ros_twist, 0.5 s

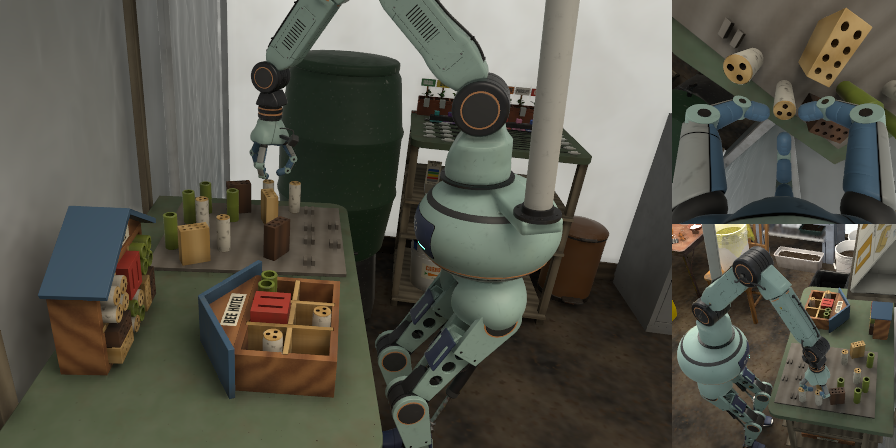R 436 -180 105, 0 1 -100, 98 18 0, 36, tips 0 -26 133, 23 13 133, -22 13 133. Base. Camera 407 1110 581, -11 -90 -43, -99 9 7

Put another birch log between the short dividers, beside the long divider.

twist: {linear: {x: 0.001, y: -0.002, z: -0.020}, angular: {x: -0.01, y: 0.01, z: -0.02}}
gripper: {position: 0.036}
thumb: {thumb_x: 0.000, thumb_y: 0.000, thumb_z: 0.000}
index: {index_x: 0.000, index_y: 0.000, index_z: 0.000}
middle: {middle_x: 0.000, middle_y: 0.000, middle_z: 0.000}
cmd_vel: {linear: {x: 0.000, y: 0.000}, angular: {z: 0.000}}
